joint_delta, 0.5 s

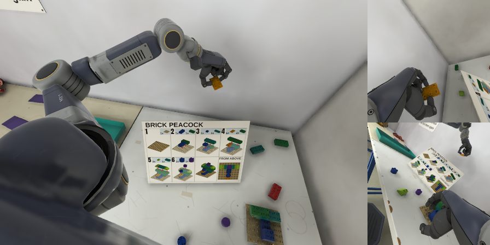R joints -24 -54 45 112 97 -72 -100, 199 -217 77, 17 30 -94, 46 82 34, 45, tips 15 17 124, 24 77 126, 7 77 126, -10 40 66, -21 39 59. L joints 62 91 -74 97 95 -55 -3, 547 197 381, 19 -15 -97, -77 59 -24, 16, tips 16 -24 107, 18 -67 108, 6 -44 67, -10 -42 60, -22 -41 54. Torso joints 654. Base. Head 33 50. Camera 96 47 711, 54 34 -77, 54 -84 0

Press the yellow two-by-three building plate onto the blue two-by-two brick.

R503499494506495505503499t500500500r500500500l500500499 L505496501499504499492497t500499499i501504498m500500500r500500500l501500500 B506455571
